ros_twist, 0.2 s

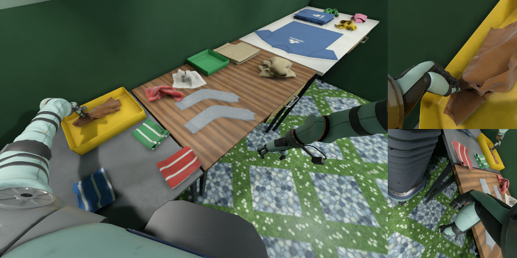R 423 -209 853, 0 -24 -97, 2 97 -24, 53, tips 13 7 104, 18 72 106, 3 72 105. L 465 749 817, 9 9 -99, -68 -72 -13, 0, tips 13 -32 105, 18 -41 105, 4 -35 104. Base. Head 14 49. Camera 121 21 1382, 56 16 -81, 25 -97 -2

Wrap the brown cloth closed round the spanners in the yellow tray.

right_twist: {linear: {x: 0.000, y: 0.000, z: 0.000}, angular: {x: 0.00, y: 0.00, z: 0.00}}
right_gripper: {position: 0.053}
right_thumb: {thumb_x: 0.000, thumb_y: 0.000, thumb_z: 0.000}
right_index: {index_x: 0.000, index_y: 0.000, index_z: 0.000}
right_middle: {middle_x: 0.000, middle_y: 0.000, middle_z: 0.000}
left_twist: {linear: {x: 0.008, y: 0.006, z: -0.006}, angular: {x: 0.01, y: -0.01, z: 0.00}}
left_gripper: {position: 0.000}
left_thumb: {thumb_x: 0.000, thumb_y: 0.000, thumb_z: 0.000}
left_index: {index_x: 0.000, index_y: 0.000, index_z: 0.000}
left_middle: {middle_x: 0.000, middle_y: 0.000, middle_z: 0.000}
cmd_vel: {linear: {x: 0.000, y: 0.000}, angular: {z: 0.00}}
head: {pan: 0.00, tilt: 0.00}
